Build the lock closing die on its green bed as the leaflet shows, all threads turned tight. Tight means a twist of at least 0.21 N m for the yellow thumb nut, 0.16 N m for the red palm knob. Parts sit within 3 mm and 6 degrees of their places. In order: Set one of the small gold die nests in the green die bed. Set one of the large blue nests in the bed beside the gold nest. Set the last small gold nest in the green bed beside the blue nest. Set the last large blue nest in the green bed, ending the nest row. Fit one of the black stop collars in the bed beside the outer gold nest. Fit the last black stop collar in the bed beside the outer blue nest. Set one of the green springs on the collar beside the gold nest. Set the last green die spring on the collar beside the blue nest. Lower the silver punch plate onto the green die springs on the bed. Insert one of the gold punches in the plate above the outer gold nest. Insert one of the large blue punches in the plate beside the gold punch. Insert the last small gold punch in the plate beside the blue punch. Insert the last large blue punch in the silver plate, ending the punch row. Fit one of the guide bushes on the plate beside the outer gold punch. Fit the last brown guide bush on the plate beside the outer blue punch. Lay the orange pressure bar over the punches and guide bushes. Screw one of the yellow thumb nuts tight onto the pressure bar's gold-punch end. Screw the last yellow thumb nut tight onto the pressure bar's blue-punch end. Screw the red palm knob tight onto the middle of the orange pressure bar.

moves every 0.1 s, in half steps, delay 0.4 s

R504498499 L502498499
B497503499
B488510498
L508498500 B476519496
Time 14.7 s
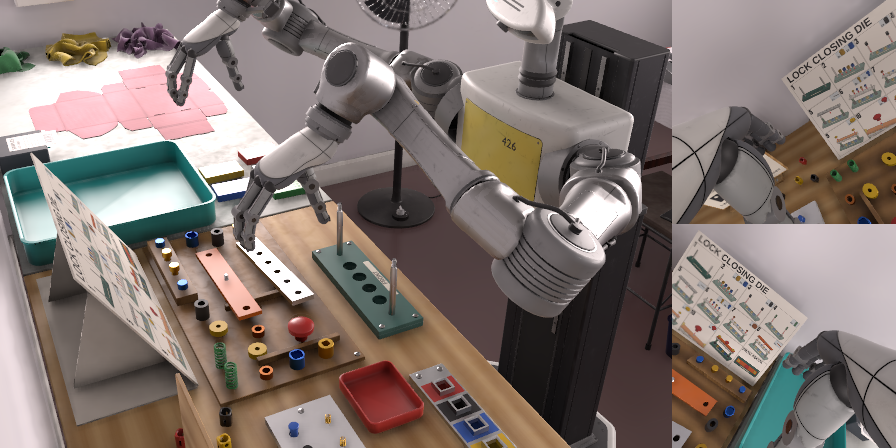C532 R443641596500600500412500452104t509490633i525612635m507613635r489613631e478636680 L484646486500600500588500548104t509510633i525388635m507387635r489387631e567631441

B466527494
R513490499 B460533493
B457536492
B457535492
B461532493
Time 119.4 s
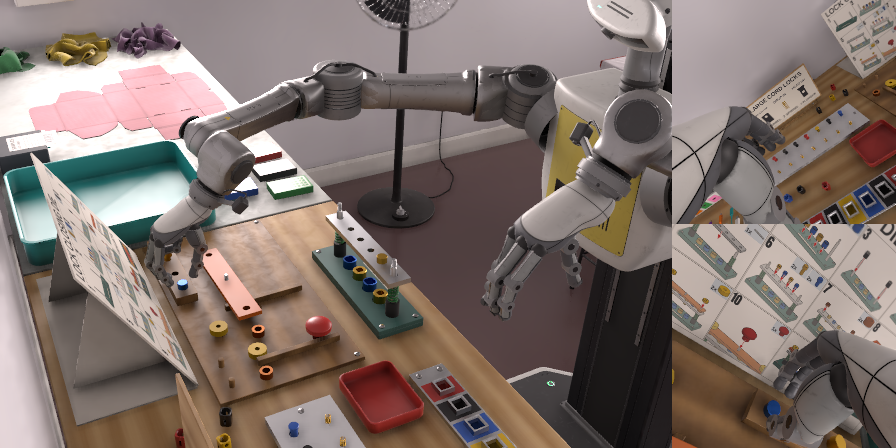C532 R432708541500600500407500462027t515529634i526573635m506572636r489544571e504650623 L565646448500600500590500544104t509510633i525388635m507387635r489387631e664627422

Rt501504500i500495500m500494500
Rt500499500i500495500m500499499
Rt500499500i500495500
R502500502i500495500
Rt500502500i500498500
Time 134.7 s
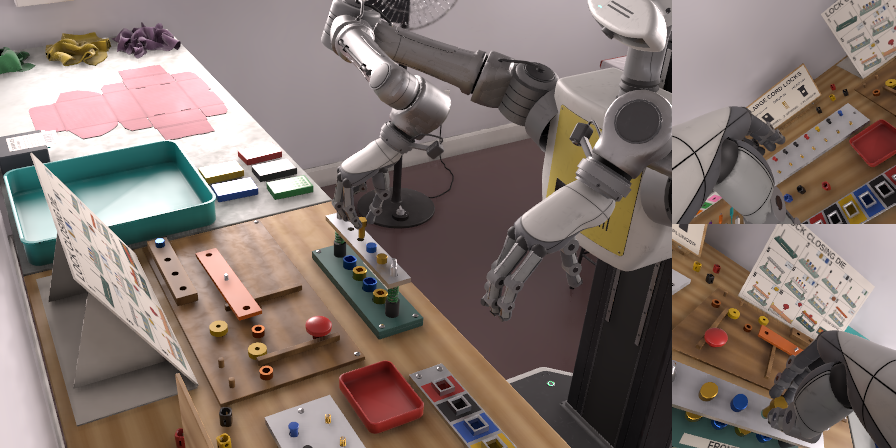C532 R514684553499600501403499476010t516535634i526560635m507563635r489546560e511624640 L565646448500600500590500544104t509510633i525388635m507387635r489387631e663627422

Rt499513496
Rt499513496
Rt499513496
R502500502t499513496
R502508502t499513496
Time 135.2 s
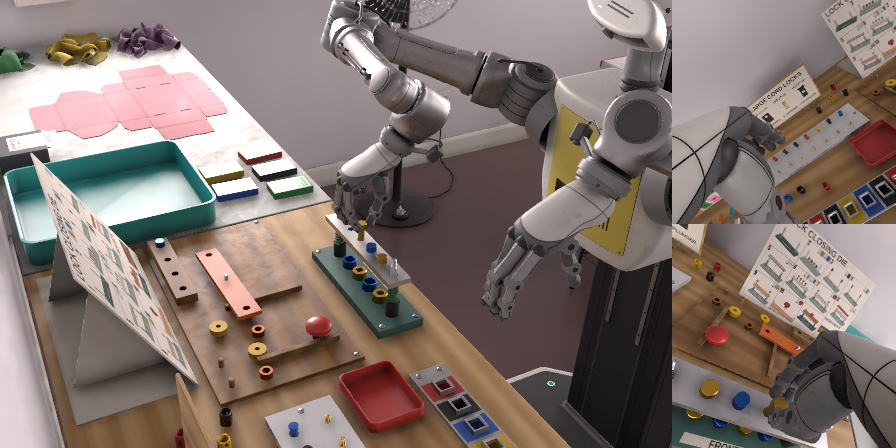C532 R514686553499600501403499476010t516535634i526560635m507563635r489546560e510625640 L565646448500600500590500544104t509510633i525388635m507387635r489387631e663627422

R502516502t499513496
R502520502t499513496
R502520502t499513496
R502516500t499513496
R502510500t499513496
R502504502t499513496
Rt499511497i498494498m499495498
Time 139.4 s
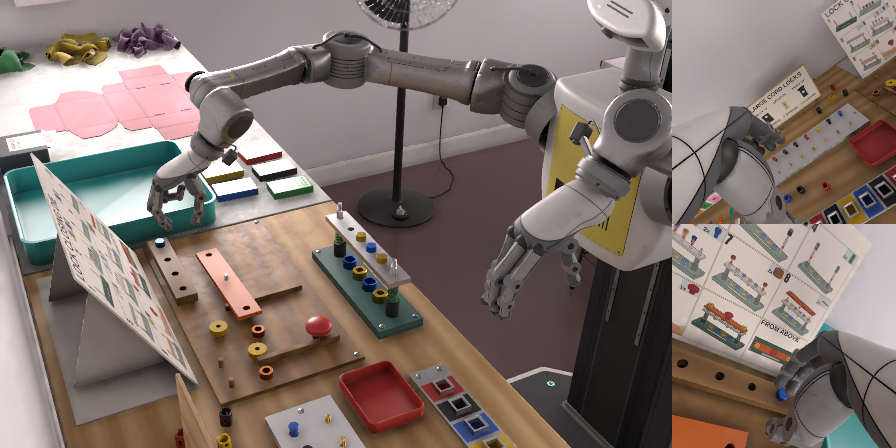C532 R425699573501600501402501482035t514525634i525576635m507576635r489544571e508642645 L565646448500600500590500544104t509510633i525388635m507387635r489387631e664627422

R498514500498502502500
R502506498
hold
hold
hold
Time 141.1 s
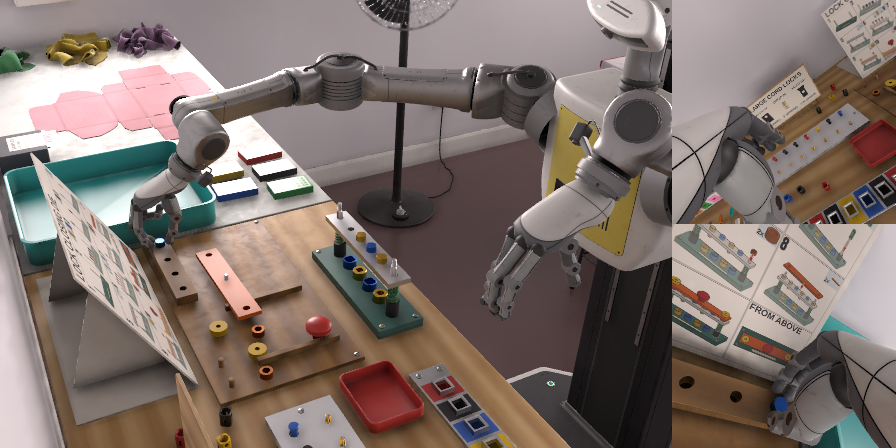C532 R415711575500600500402500483019t516533634i525568635m507567635r489544571e506651637 L565646448500600500590500544104t509510633i525388635m507387635r489387631e664627422

Ri500494500
Rt501507498i500499499m500497499
Rt501510498i499499499m500495499r500500497
Rt501509498m500496499
Rt501508498i499497499m500496499r500500497
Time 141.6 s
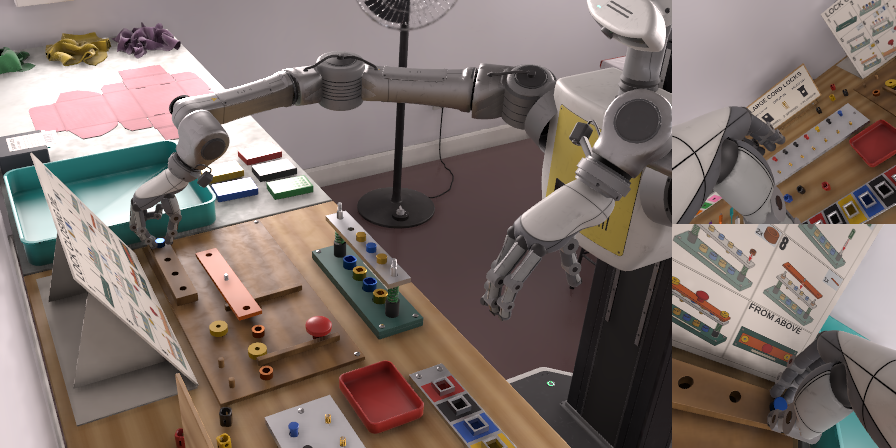C532 R415710575500600500402500483014t516533635i525561636m507565635r489544571e506651637 L565646448500600500590500544104t509510633i525388635m507387635r489387631e664627422

Rt501509498i499495498m500495498r500500497
R502496500t501510498m499494498r500500497
R502480500t501509498r500500497
R504458501t501510497r500501497
R518438499t501510497r500501497
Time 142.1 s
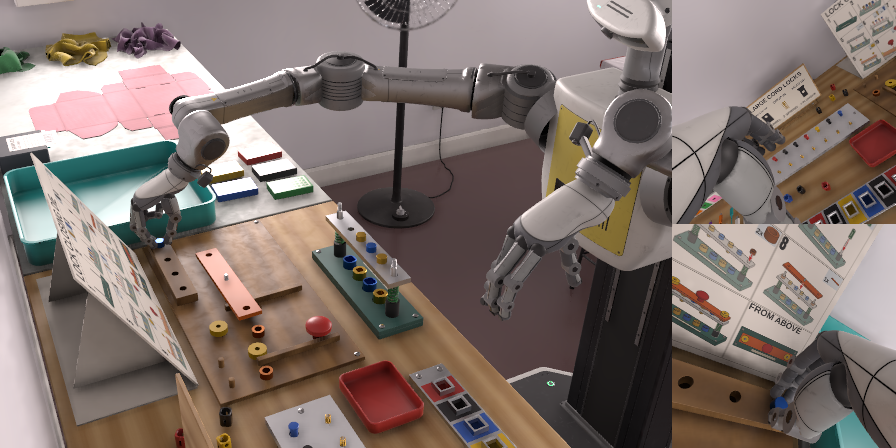C532 R415711575500600500402500483012t516535634i525562636m507564635r489544568e506651637 L565646448500600500590500544104t509510633i525388635m507387635r489387631e664627422

R539430497t501510497r500501497
R567444493t500510497
R592466487t500511496i499495498m500493497r500501498
R605478486t501513496i499494498
R606480488t501514496m500492497r500501499
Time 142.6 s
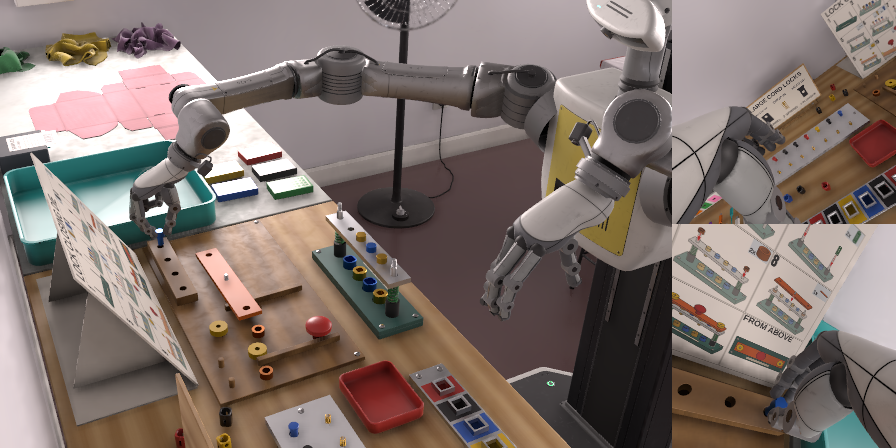C532 R416703575500600500402500483011t516535634i525561635m506564635r489545563e506647639 L565646448500600500590500544104t509510633i525388635m507387635r489387631e664627422

R606480488t500513496
R607482486t500513496
R605482486t500513496m500492496
R605480486t500513496
R607480486t500513496
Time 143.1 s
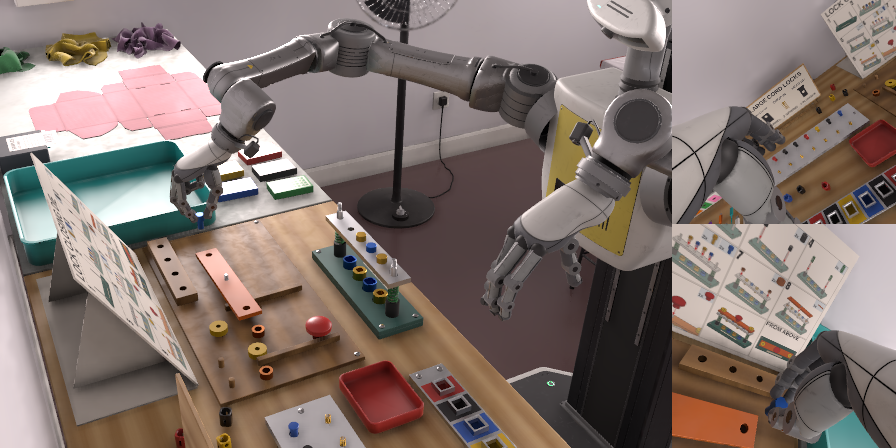C532 R440693572499600499402499483010t516536634i525561635m506564635r489546561e511637652 L565646448500600500590500544104t509510633i525388635m507387635r489387631e664627422

R607480486t500513496
R607480486502500498500t500513496
R607480486t500513496e501474486
R607480486t500513496
R605480486t500513496
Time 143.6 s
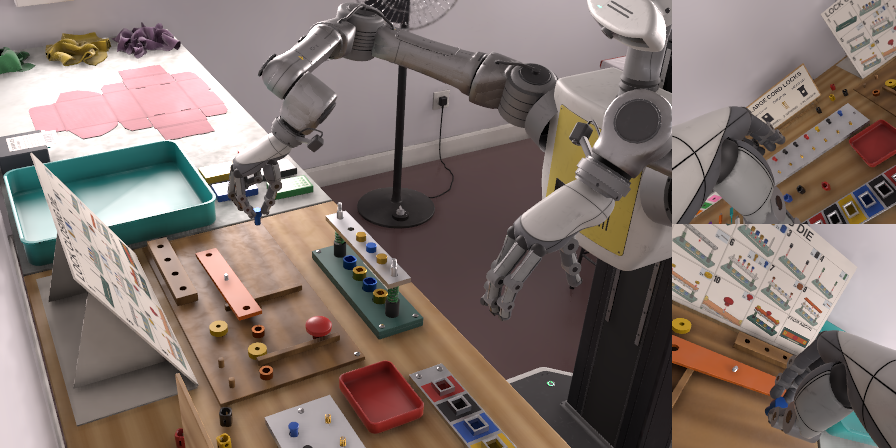C532 R468688568499600499402499483010t516536634i525560635m507564635r489546560e515631658 L565646448500600500590500544104t509510633i525388635m507387635r489387631e663627422

R594482488t500513496
R580488489t500513496
R556502493t500513496
R533514496t500513496
R516516499t499511497i499496498m500493497
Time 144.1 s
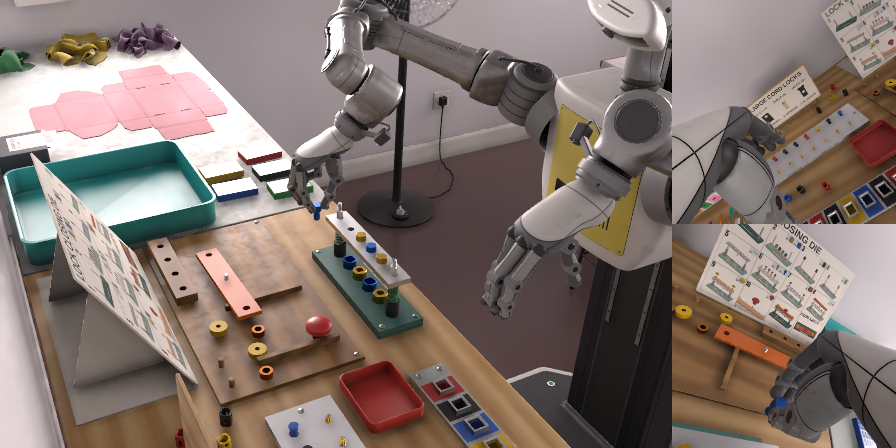C532 R496683564498600500401498483010t516536634i525560635m507564635r489546560e516625655 L565646448500600500590500544104t509510633i525388635m507387635r489387631e663627422

R506514501t499508498i499497499m500494497
R502508502500498498500t499509498
Rt499509497
Rt499509498
Rt499510497
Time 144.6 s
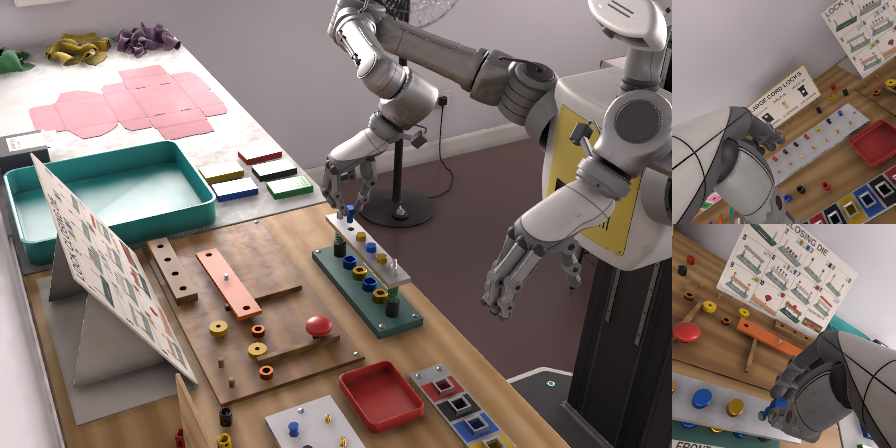C532 R509684562499600500401499483010t516536634i525560635m507564635r489546560e514624650 L565646448500600500590500544104t509510633i525388635m507387635r489387631e663627422

Rt499509498
R502500498502500500500t499510497
R505502497504500499500t499510497
R502504498504500499500t499510497
R502504500t499509498
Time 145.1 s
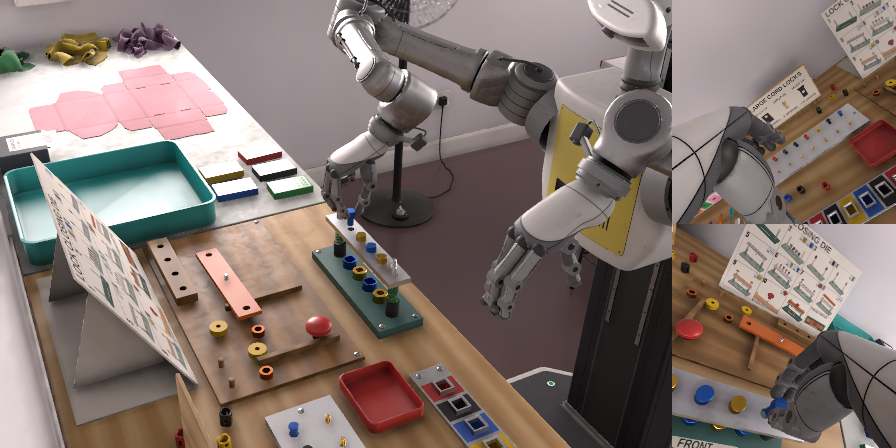C532 R510685562500600500402500482011t516535634i525561635m507564635r489546560e514624651 L565646448500600500590500544104t509510633i525388635m507387635r489387631e663627422

R502504502t499509498
R502506502t499509498
R502506502t499510497i500497499
R502506502t499510497
Rt499510497
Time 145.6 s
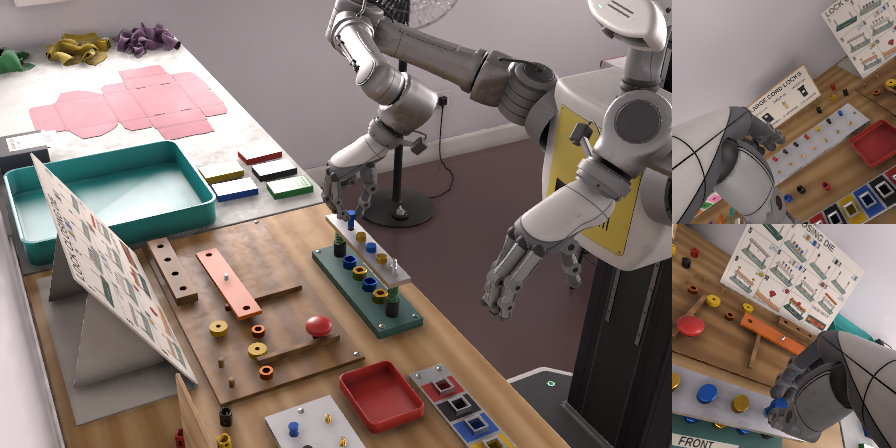C532 R510686561501600503402501482011t516535634i525561635m507564635r489546560e513624648 L565646448500600500590500544104t509510633i525388635m507387635r489387631e663627422

R502500500t498509497
Rt498509497
Rt498509497
Rt498509497
R502504502t498509497
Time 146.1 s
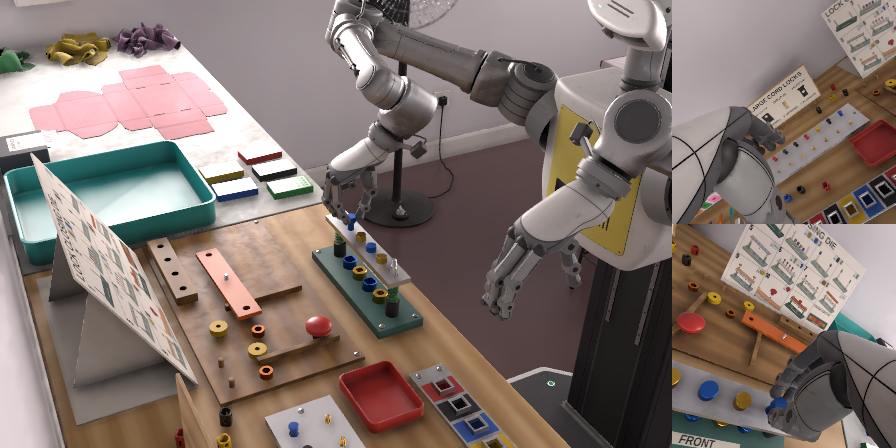C532 R510688561501600503402501482011t516535634i526561635m507564635r489546560e513625648 L565646448500600500590500544104t509510633i525388635m507387635r489387631e663627422

R502512502t498509497
R502514502t498509498
R502514502t498509498
R502510502t498509498
R502506502t498510497
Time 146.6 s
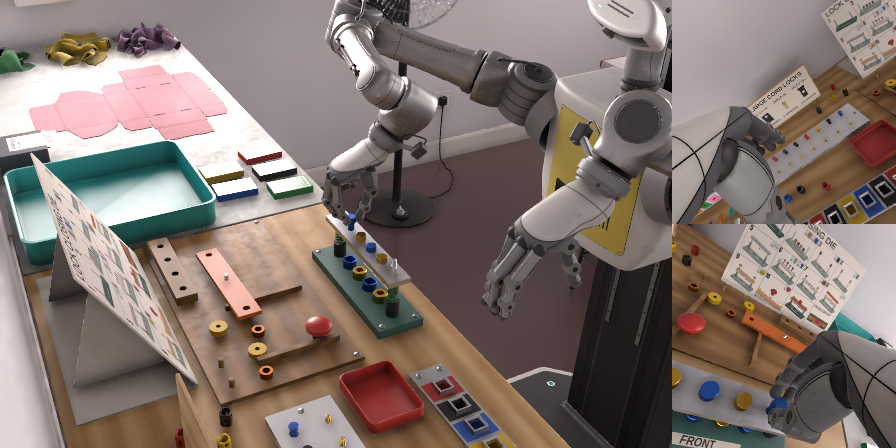C532 R510688561501600503402501482011t516535634i526560635m507564635r489546560e512626648 L565646448500600500590500544104t509510633i525388635m507387635r489387631e663627422

R502504502t498510497
Rt498509497
Rt498509497
Rt498509497
Rt499507498i499498499m500495498
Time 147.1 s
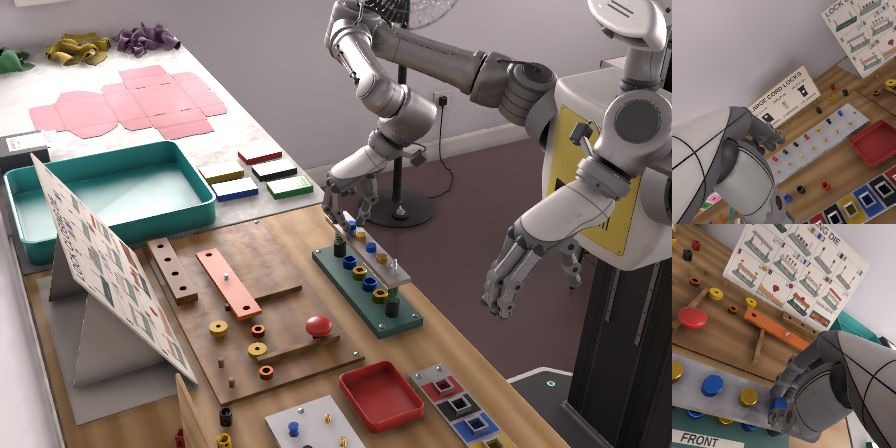C532 R510691561501600503402501482011t516535634i526560635m507564635r489546560e512627648 L565646448500600500590500544104t509510633i525388635m507387635r489387631e663627422

Rt499503499i500499499m500498499
R502496500t500499500i500501500m500501500
hold
Rt500499500i500501500m500501500
Ri500501500m500501500
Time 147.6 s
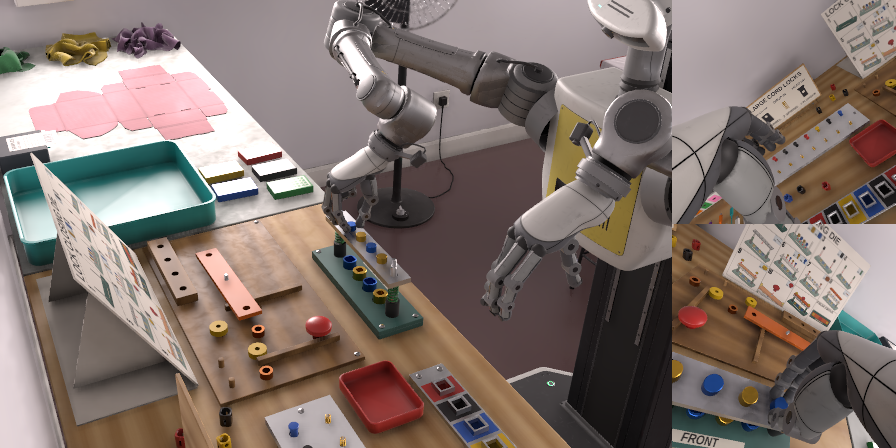C532 R510692561501600503402501482011t516535634i526560635m507564635r489546560e512628648 L565646448500600500590500544104t509510633i525388635m507387635r489387631e663627422

Rt500498500i500503500m500503500
Rt500498500
Ri500503500r500500501
R500496502i500504500r500498505
R498482500t500497500i500507500m500504500r500499506
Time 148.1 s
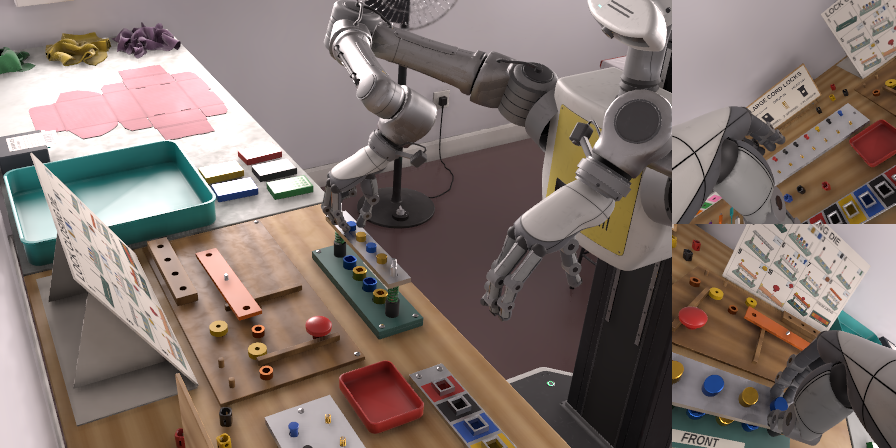C532 R510692561501600503402501482015t516533634i526562635m507566635r489546560e512627648 L565646448500600500590500544104t509510633i525388635m507387635r489387631e663627422

R495464495t499494500i500510500m500507500r500499506
R477472471500496500500t499493500i500510500m500509500r500499506
R454496442500492500500
R437512425498490502500r500499503e482514446
R432518422498490502500
